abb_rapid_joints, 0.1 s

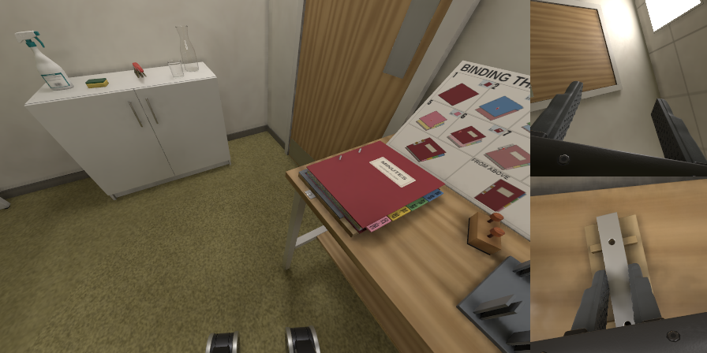R joints 136 122 -100 47 -118 63 -19, 75 -865 27, 29 -47 -83, -85 -53 1, 21. L joints 84 117 -93 126 63 52 -65, 352 383 389, 65 -43 62, -58 25 78, 70. Torso joints 338. Base. Camera 121 -5 413, 71 -4 -71, -6 -100 0
T_ROB_R: MoveAbsJ [136.4,122.3,-99.7,47.2,-118.0,63.1,-18.9], vmax, fine, tool0;
T_ROB_R: g_MoveTo 21.0;
T_ROB_L: MoveAbsJ [84.2,117.3,-93.1,125.9,63.1,52.1,-65.1], vmax, fine, tool0;
T_ROB_L: g_MoveTo 70.4;
Set_torso [337.7];
Set_base [0.0,0.0,0.0];

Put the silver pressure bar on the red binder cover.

T_ROB_R: MoveAbsJ [132.3,122.4,-95.6,51.0,-117.8,66.4,-16.6], vmax, fine, tool0;
T_ROB_R: g_MoveTo 0.0;
T_ROB_L: MoveAbsJ [84.2,117.3,-93.1,125.8,63.1,52.2,-65.1], vmax, fine, tool0;
Set_base [-0.2,0.0,0.0];
